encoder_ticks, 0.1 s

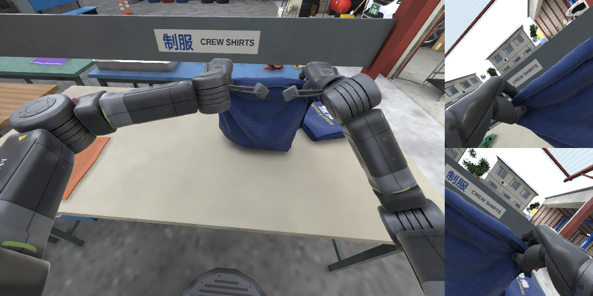R joints 55 30 -30 112 12 -76 37, 615 -191 1083, 61 0 -79, 79 1 61, 2, tips 16 40 124, 22 58 126, 0 55 126, -12 50 122, -28 50 110. L joints 92 25 -83 103 17 -80 80, 621 41 1083, 61 0 -79, -79 0 -61, 3, tips 17 -37 124, 21 -56 126, 9 -54 126, -11 -48 121, -28 -49 109. Torso joints 266. Base. Head 5 44. Camera 106 6 1355, 67 6 -74, 9 -100 -1
2670,2393,1702,3325,2182,1180,2473,2,16,40,124,22,58,126,0,55,126,-12,50,122,-28,50,110,3096,2335,1109,3219,2244,1136,2955,3,17,-37,124,21,-56,126,9,-54,126,-11,-48,121,-28,-49,109,266,0,0,2048,2104,2547

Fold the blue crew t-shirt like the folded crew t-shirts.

2687,2384,1706,3308,2161,1209,2473,0,22,82,98,19,32,113,5,41,119,-13,49,122,-28,50,110,3109,2328,1111,3199,2218,1152,2957,0,21,-80,99,19,-30,112,5,-40,119,-11,-44,119,-27,-49,109,266,0,0,2048,2104,2547
